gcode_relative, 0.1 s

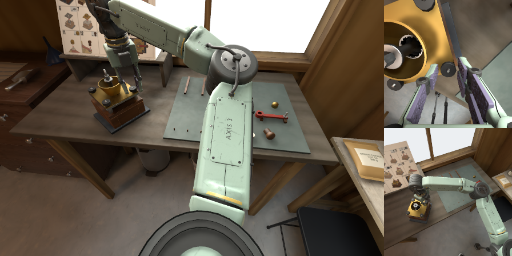R 715 290 134, 0 0 -100, 60 -80 0, 34. Base. Camera 234 10 486, 66 9 -75, 13 -99 0

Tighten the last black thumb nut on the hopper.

G91 G1 X-0.6 Y-0.3 Z-0.2 A-0.1 B0.1 C11.4 S34.5
